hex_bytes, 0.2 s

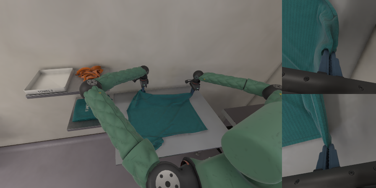R 520 853 965, 0 100 0, -15 0 99, 3. L 30 786 919, -1 100 0, -16 0 99, 4. Base. Camera 966, 1 67 74, 100 -2 0

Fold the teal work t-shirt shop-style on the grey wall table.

7FB76F7C3800800800FC68076F477C8127F889EFB6800800800
